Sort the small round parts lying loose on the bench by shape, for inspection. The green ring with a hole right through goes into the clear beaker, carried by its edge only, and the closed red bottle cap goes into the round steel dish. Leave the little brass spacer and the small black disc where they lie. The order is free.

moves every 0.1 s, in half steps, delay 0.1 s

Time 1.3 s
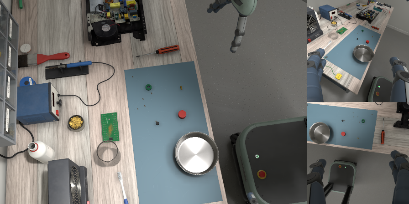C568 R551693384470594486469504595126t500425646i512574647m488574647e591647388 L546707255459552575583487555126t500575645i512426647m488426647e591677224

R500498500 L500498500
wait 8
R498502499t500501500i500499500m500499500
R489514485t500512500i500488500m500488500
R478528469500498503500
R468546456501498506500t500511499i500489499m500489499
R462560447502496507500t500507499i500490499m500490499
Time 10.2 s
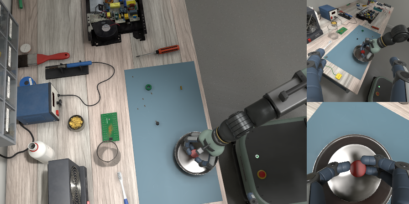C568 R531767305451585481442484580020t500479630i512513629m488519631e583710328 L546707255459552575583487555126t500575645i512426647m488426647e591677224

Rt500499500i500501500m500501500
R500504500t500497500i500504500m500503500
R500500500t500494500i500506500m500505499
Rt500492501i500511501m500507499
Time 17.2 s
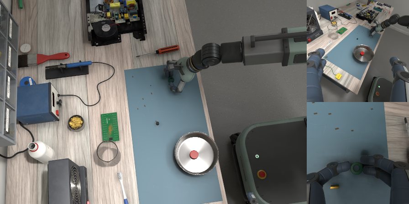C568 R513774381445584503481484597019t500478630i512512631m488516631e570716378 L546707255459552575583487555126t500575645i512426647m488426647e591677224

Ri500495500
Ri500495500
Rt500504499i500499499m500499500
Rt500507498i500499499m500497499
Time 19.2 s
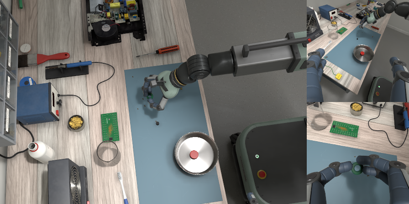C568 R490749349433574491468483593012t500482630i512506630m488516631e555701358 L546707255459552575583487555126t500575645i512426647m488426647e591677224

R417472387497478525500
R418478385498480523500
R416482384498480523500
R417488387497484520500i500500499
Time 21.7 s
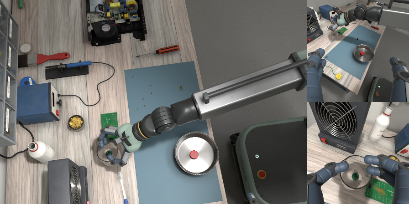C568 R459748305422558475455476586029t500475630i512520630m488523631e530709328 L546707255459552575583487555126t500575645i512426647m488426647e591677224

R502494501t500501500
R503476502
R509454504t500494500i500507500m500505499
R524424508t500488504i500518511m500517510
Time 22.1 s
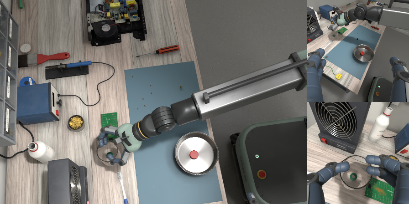C568 R459747306422558475455476586029t500477630i512522630m488523631e531707328 L546707255459552575583487555126t500575645i512426647m488426647e591677224

R542402514t500484512i500517514m500517513
R557396517t500485513
R565404520t500490510i500507506m500507506
R560422519
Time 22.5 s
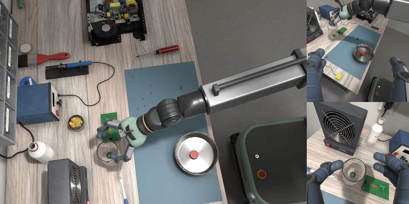C568 R465732308422558475455476586064t500459641i512540644m488540643e538694331 L546707255459552575583487555126t500575645i512426647m488426647e591677224

R548442516
R532466511
R516480505
hold
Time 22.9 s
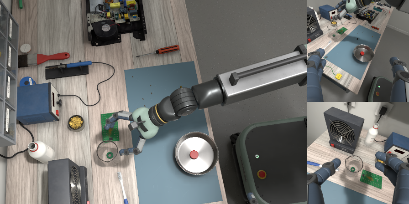C568 R473724310422558475455476586069t500457644i512543645m488543645e544688333 L546707255459552575583487555126t500575645i512426647m488426647e591677224

Rt500499500
hold
hold
hold
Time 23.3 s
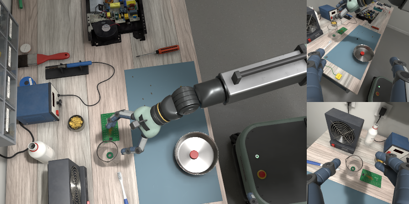C568 R473723310422558475455476586070t500456644i512543645m488543645e545688333 L546707255459552575583487555126t500575645i512426647m488426647e591677224

hold
hold
hold
hold
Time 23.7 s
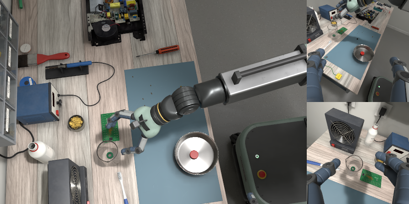C568 R473723310422558475455476586070t500456644i512543645m488543645e545688333 L546707255459552575583487555126t500575645i512426647m488426647e591677224

hold
hold
hold
hold
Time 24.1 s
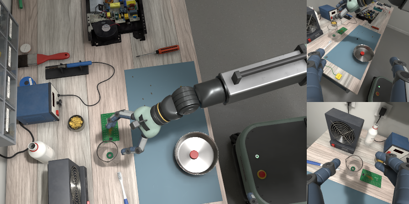C568 R473723310422558475455476586070t500456644i512543645m488543645e545688333 L546707255459552575583487555126t500575645i512426647m488426647e591677224

done
